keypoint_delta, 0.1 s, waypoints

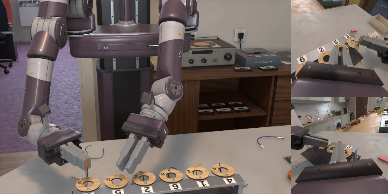R -139 407 675, 72 6 -69, -70 0 -72, 0. L -45 415 674, -44 55 -71, -85 0 53, 14. Base. Camera 1303, 0 35 94, 100 0 0

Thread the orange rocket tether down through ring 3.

R500510500499501499499501499 L500500499500500502500500502 B500500500
